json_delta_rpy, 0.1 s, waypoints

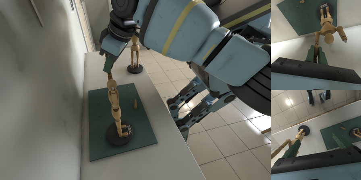R 349 -111 371, 0 0 -100, 0 100 0, 110. L 570 255 382, 38 -16 -91, 39 92 0, 14. Base. Camera 530 634 629, -9 -72 -69, -99 13 0

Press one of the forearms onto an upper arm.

{"right": {"position": {"x": 0.0, "y": -0.5, "z": 0.3}}, "left": {"position": {"x": 0.0, "y": 0.0, "z": -4.4}, "rotation": {"roll": 0.0, "pitch": 0.2, "yaw": 0.0}, "grip": 0.00}, "base": {"forward": -0.3, "left": 0.2, "turn_left": 0.0}}
